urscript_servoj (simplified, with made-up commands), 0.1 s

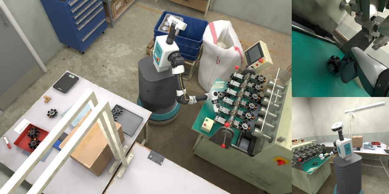R joints -5 46 91 -22 -92 105, 320 -655 726, -7 -51 -86, -10 -85 52, 0, tips 21 44 80, 17 48 124, 6 44 75, -10 40 66, -22 39 59. Torso joints 222. Base. Camera -622 -1220 2469, 18 50 -85, 94 -34 0
servoj([-0.0882, 0.8002, 1.5850, -0.3766, -1.6050, 1.8244])
rq_move(255)
set_thumb([0.021, 0.044, 0.080])
set_index([0.017, 0.048, 0.124])
set_middle([0.006, 0.044, 0.075])
set_ring([-0.010, 0.040, 0.066])
set_little([-0.022, 0.039, 0.059])
set_torso([0.222])
set_base([0.000, 0.000, 0.0000])

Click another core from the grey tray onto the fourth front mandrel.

servoj([-0.1120, 0.7751, 1.6535, -0.3936, -1.6562, 1.8217])
set_thumb([0.022, 0.044, 0.081])
set_index([0.017, 0.044, 0.124])
set_base([0.000, 0.000, 0.0004])
